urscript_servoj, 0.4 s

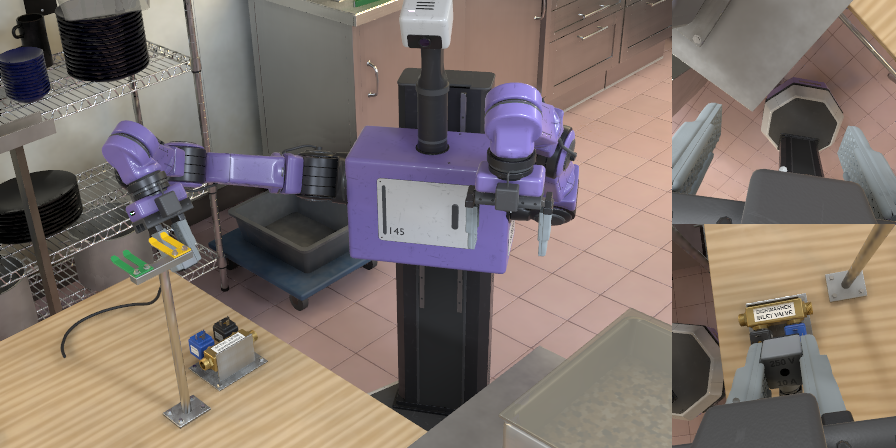R joints 117 60 96 74 -22 -119 4, 556 -332 207, 27 47 -84, 87 -50 0, 27. L joints 141 0 14 23 65 -165 82, 553 209 305, 0 0 -100, 0 -100 0, 94. Torso joints 566. Base. Camera 1805 329 1084, -82 -26 -51, -27 96 -5
servoj([2.0444, 1.0422, 1.6757, 1.2891, -0.3842, -2.0746, 0.0763]) # right
rq_move(181) # right
servoj([2.4633, -0.0060, 0.2525, 0.4070, 1.1386, -2.8782, 1.4311]) # left
rq_move(0) # left
set_torso([0.566])
set_base([0.000, 0.000, 0.0000])

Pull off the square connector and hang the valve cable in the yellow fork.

servoj([1.9545, 1.0638, 1.8247, 1.1503, -0.3396, -1.8636, -0.1350]) # right
rq_move(208) # right
servoj([2.4746, -0.0046, 0.2445, 0.4312, 1.0970, -2.8256, 1.3818]) # left
set_torso([0.568])
set_base([0.000, 0.000, 0.0003])
